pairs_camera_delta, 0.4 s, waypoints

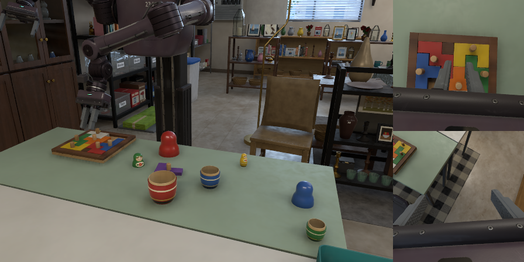R -746 -417 1234, -3 93 -37, -95 -14 -27, 110. L -381 -18 1039, -18 97 -13, -93 -13 34, 24. Base. Camera 446, 0 -93 -36

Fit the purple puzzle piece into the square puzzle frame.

R: position x=+0 y=+0 z=+0 rotation rx=+0.0 ry=+0.0 rz=+0.1 | L: position x=+131 y=+18 z=-64 rotation rx=+0.1 ry=-8.1 rz=-3.4 grip=+18 | base forward=+0 left=+0 turn_left=+0.0
